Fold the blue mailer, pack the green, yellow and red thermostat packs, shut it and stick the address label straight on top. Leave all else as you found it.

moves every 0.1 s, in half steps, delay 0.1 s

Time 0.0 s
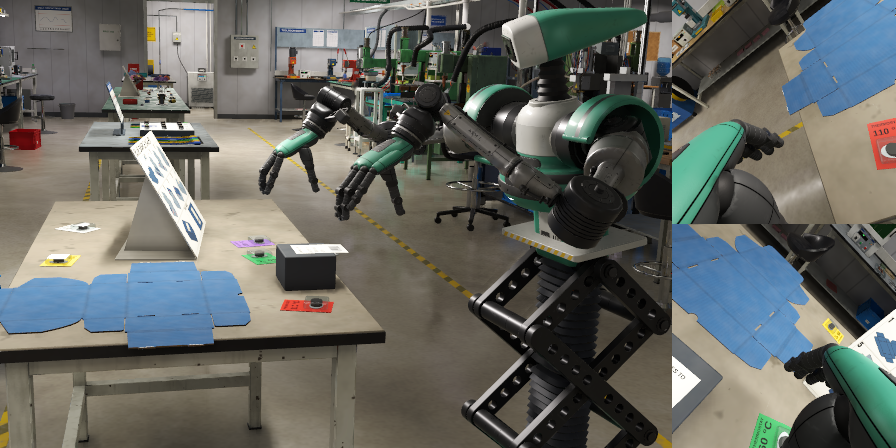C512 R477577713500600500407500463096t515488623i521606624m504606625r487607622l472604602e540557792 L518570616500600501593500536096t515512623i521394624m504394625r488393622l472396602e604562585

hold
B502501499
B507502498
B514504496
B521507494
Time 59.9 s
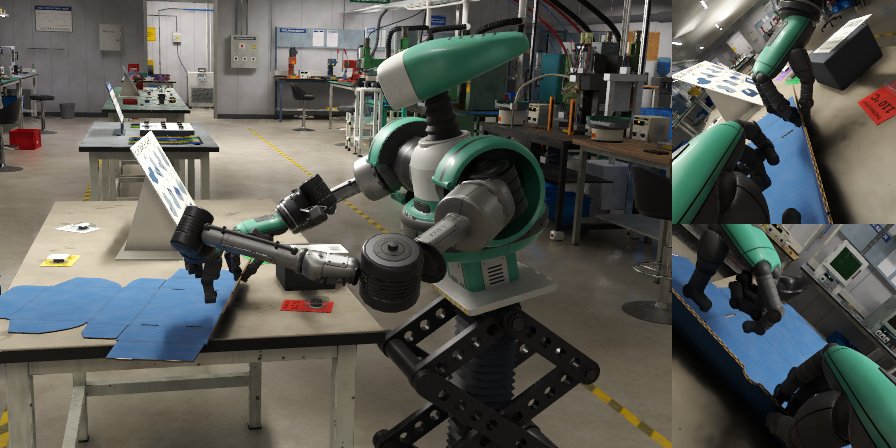C512 R457609644471596494408471473000t517538623i523553625m504549624r488546620l472549609e483594735 L448610616500594534503534406029t516484607i516423607m506456574r490460566l478461560e523582553

L529506497500480500500
L530500498500474500500
L529498499500472500500
L527498500500476500500
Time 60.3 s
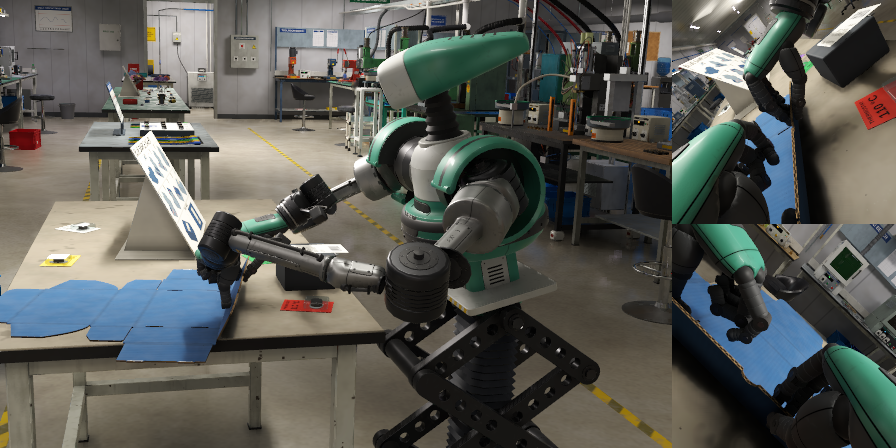C512 R457609644471596494408471473000t517538624i523552625m504549625r488546620l472549609e483594735 L454611616494594533516534407029t515484607i516423607m506456574r490460566l478461560e532583547

L521498502502480499500
L511500502502488499500
Ri498490496r501497499 L506500501
hold
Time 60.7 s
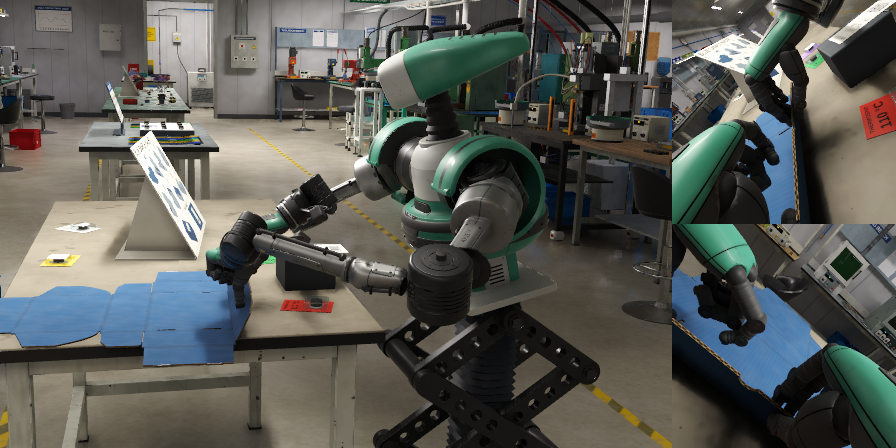C512 R457609644471596494408471473000t516538624i522551625m504550625r488548621l472549609e483594736 L457611616491594533527534410029t515484607i516423607m506456574r490460566l478461560e540583542

L500500500
L500500500500498500500
Rr500496498 L503500500500496500500t502500500
L508500501500492500500
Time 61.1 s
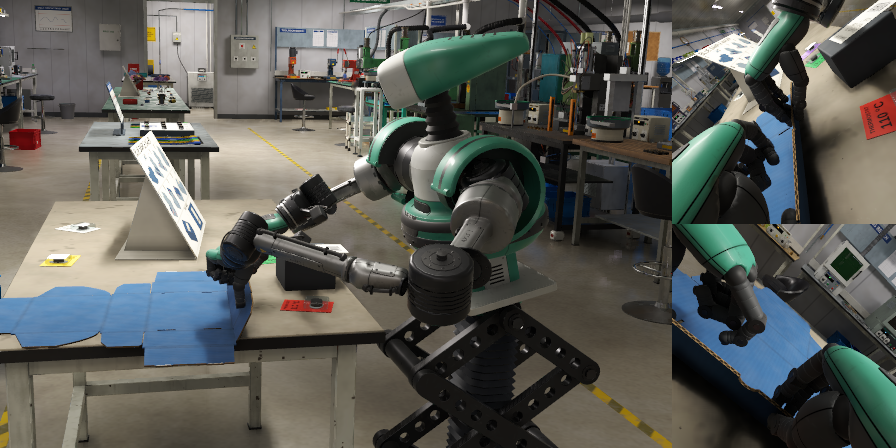C512 R457609644471596494408471473000t516538624i522551625m504550625r488548622l472549609e483594736 L457611616491594533528534410029t515484607i516423607m506456574r490460566l478461560e540583542

L511500502500490500500
Ri498491496r501495497 L511500502500490500500
hold
hold
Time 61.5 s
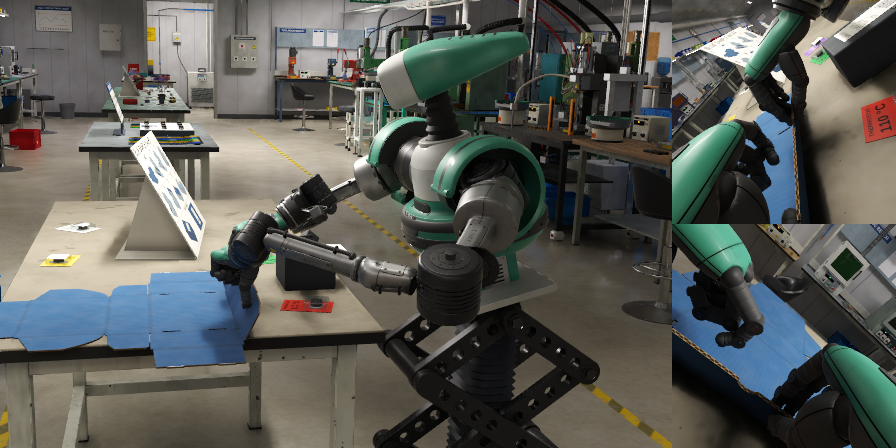C512 R457609644471596494408471473000t515537624i521550625m504550625r487548622l472549609e483594736 L459611616489594532533534412029t516484607i516423607m506456574r490460566l478461560e544582540

Ri499493497r502493497
hold
Rt499516494i500495497m500497498r502495497 L500498500
Rt499505498i500498499m500499499r500498499 L489490498500504500500e486492505
Rt500499500i500501500m500501500r500501500l500501500 L478476496500508500500
Rt500499500i500501500m500501500r500501500l500502500 L483450490500502500500
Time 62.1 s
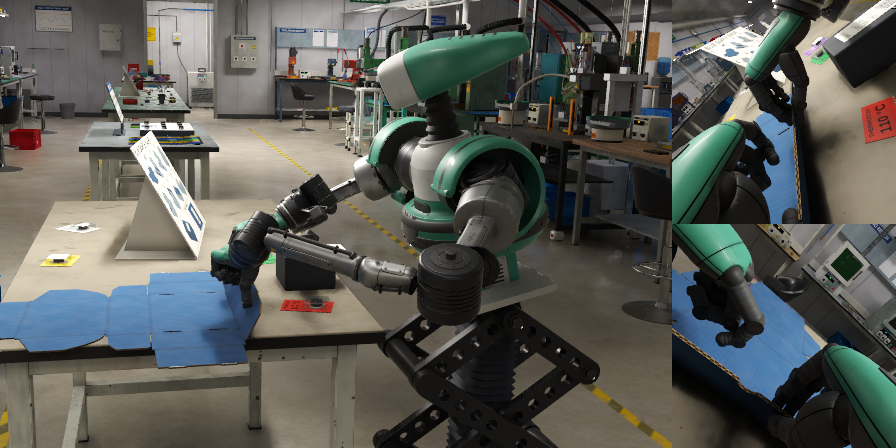C512 R457609644471596494408471473000t515537624i521551624m504551625r487549622l472549609e483594736 L459611616489594532532534412029t517484607i516423607m506456574r490460566l478461560e543582540

R501500502t500499500i500502500m500502500r500502500l500503500 L499434478500488500500t499500500
R508486501497504507500t500498500i500503500m500503500r500503500l500503500 L529444455500474500500
R514470500495508511500t500495500i500507500m500507500r500507500l500507500 L556470437500466500500
R514444492495506511500t500489500i500513501m500513500r500513500l500515500 L563496434500466500500
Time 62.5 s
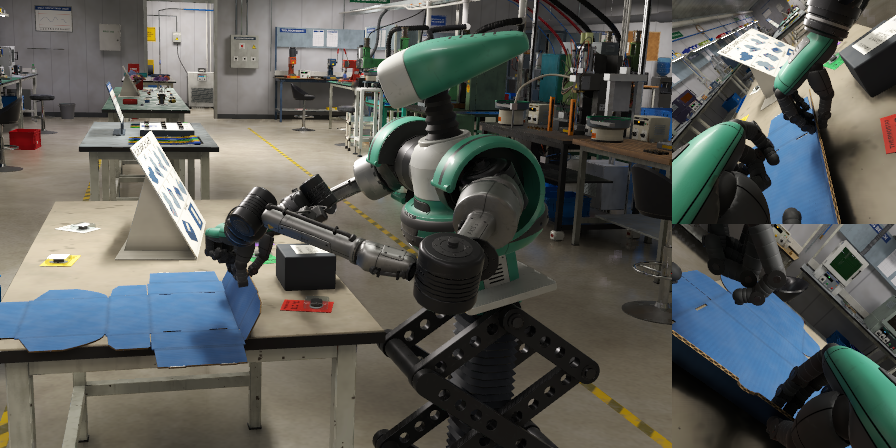C512 R457608644470595494408469474004t515534624i521553624m504553625r487551622l472552609e484594735 L458600611487594531538534414029t516484607i516423607m506456574r490460566l478461560e546577538

R509428489498500504500t500489500i500514501m500513500r500517500l500517500 L553510446500472500500
R498440497501486492500t500493500i500511501m500511500r501512500l500512500 L530512469500484500500
R486464508506472484500t500498500r501508500l500508500
R476480512506466481500m500503500e501476543
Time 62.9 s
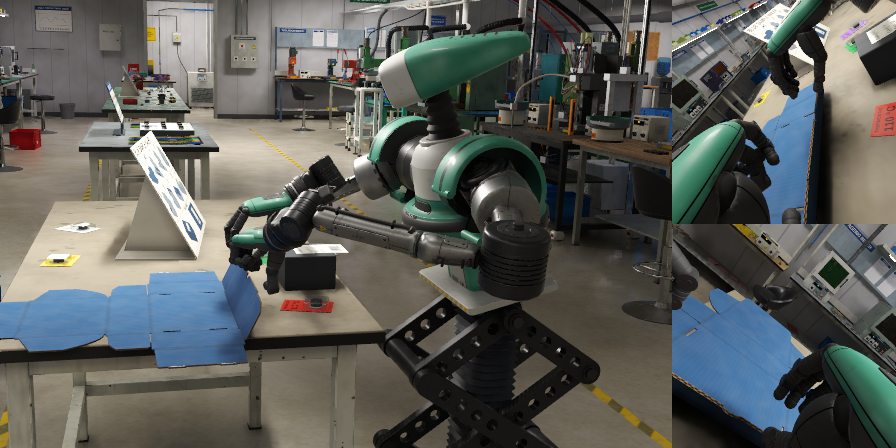C512 R459596643468594492409467473029t515523624i521568625m504567625r487567622l472569609e481591731 L469600600481594528555534424029t516484607i516423607m506456574r490460566l478461560e565570532

R475488506506466481500e502476538
R472490498506464484500
R469492495507464485500
R468496496508464487500
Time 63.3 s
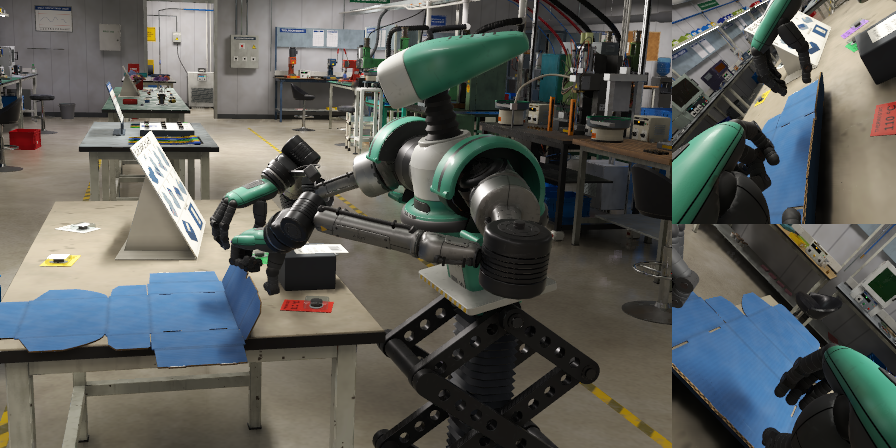C512 R454593644483598491416481450032t515523624i521570625m504570625r488570622l472573609e481586738 L469600600481594528555534424029t516484607i516423607m506456574r490460566l478461560e565570532

R467498494506462488500
R467502491506462491500
R467502491508462494500
R469504490509462496500
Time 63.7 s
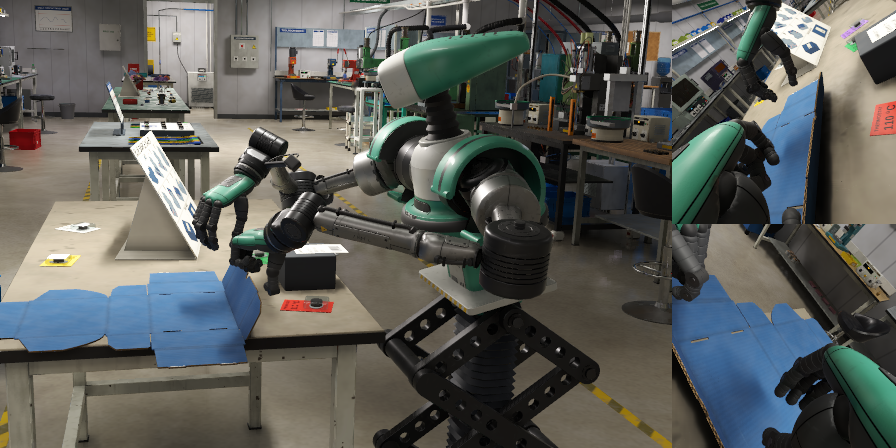C512 R447593642494600493431491428032t515523624i521570625m504570625r488571622l472573609e480584739 L469600600481594528555534423029t516484607i516423607m506456574r490460566l478461560e565570532

R468506489508462497500
R469510487508462497500
R469512487507460500500
R469512487507460503500
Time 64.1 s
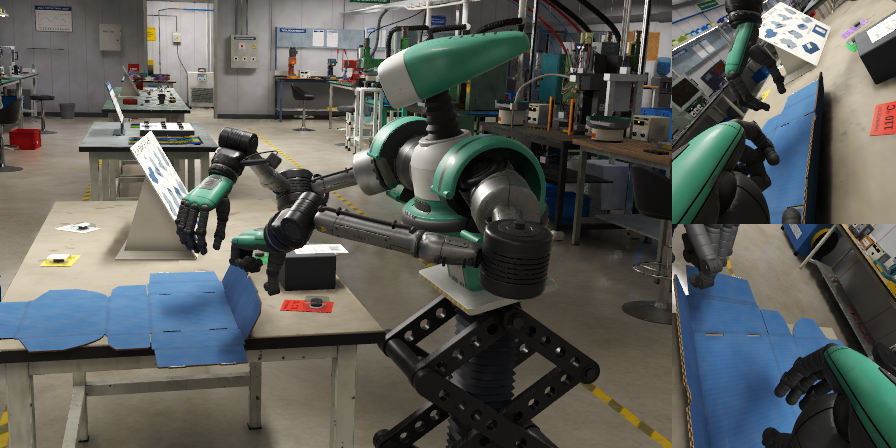C512 R441595640498600499454498411032t515523624i521570625m504570625r488571622l472573609e478583734 L469600600481594528555534423029t516484607i516423607m506456574r490460566l478461560e565570532

R468512486507462503500
R470514485505462504500
R471516486503460505500
R471522483500460507500
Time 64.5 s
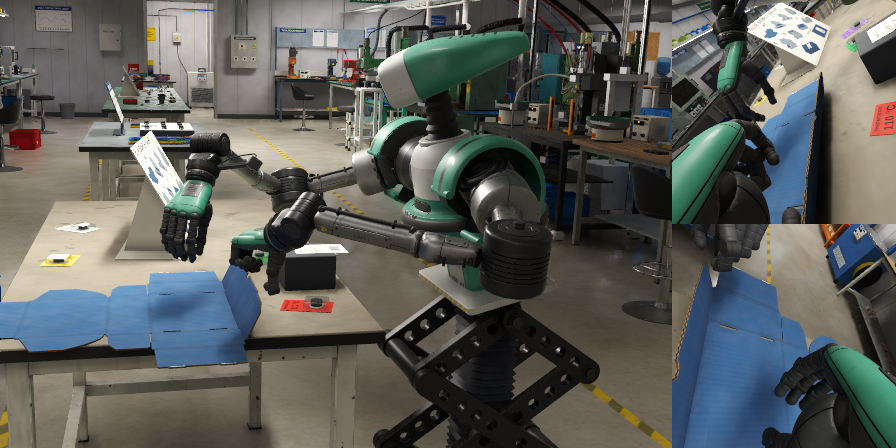C512 R434598637496600503481502402032t515523624i521570625m504570625r488571622l472573609e475581727 L469600600481594528555534423029t516484607i516423607m506456574r490460566l478461560e565570532

R473528480500460507500
R476536476499460508500
R477546474499464508500
R483558483497474507500
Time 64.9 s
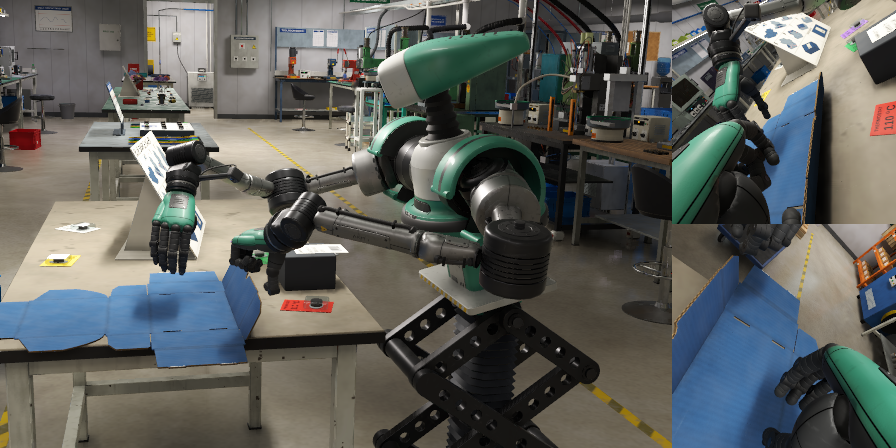C512 R428603633491600501510502401032t515523624i521570625m504570625r488571622l472573609e474581719 L469600600481594528555534423029t516484607i516423607m506456574r490460566l478461560e565570532

R491564491498486504500
R498556497500494503500
R500542500
R500522500
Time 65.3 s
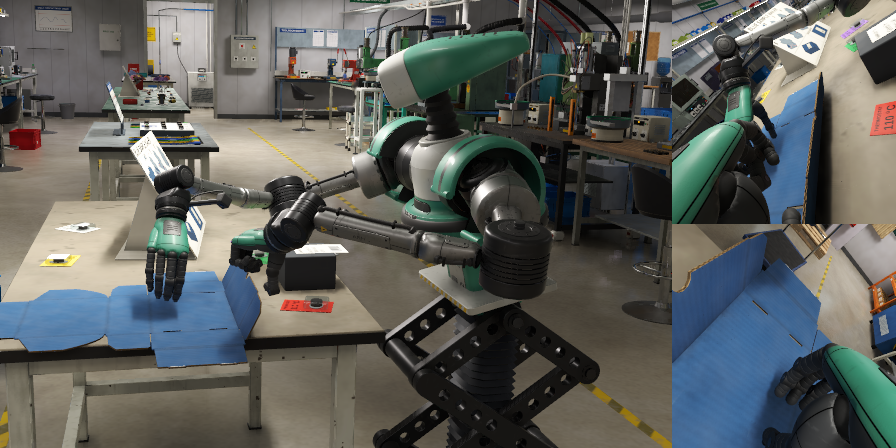C512 R426616630488599499523501403032t515523624i521570625m504570625r488571622l472573609e475585715 L469600600481594528555534423029t516484607i516423607m506456574r490460566l478461560e565570532

hold
hold
hold
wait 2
L504496499
